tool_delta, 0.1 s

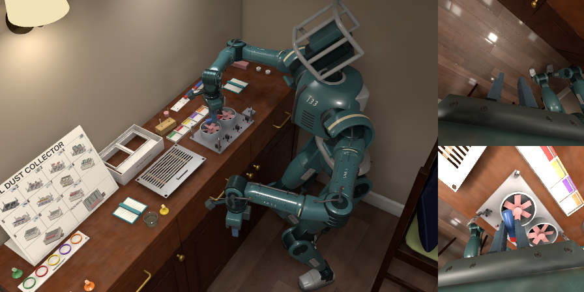R -69 1247 1457, 0 100 0, -38 0 92, 17. L 15 1251 894, 0 100 0, 23 0 97, 29. Base. Camera 1359, -2 70 72, 100 4 0

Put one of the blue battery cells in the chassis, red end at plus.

R491462504500500459483 L500500500 B500500500
